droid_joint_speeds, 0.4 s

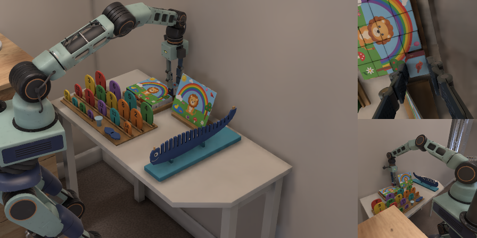R joints -6 64 27 55 -26 66 -72, 654 210 99, -1 0 -100, 98 22 -1, 35. Torso joints 337. Base. Camera -292 -1671 1312, 38 74 -55, 89 -45 1

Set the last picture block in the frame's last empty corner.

[-0.01, 0.05, -0.02, 0.05, -0.02, -0.10, 0.01, 0.82, 0.000, 0.000, 0.000, 0.000]
